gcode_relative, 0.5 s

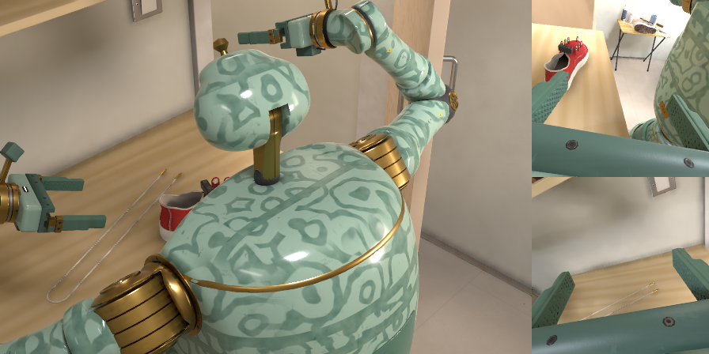R 389 -305 432, 94 21 -28, 17 -97 -19, 110. L 381 121 265, -26 -90 -35, -96 27 1, 110. Base. Camera -583 625 1041, 59 -57 -57, -70 -72 -1

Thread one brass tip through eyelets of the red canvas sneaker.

T1 G91 G1 X0.4 Y-0.7 Z-0.3
T2 G91 G1 X0.1 Y-0.3 Z0.0
M100 (base) 30.7 -75.5 4.5
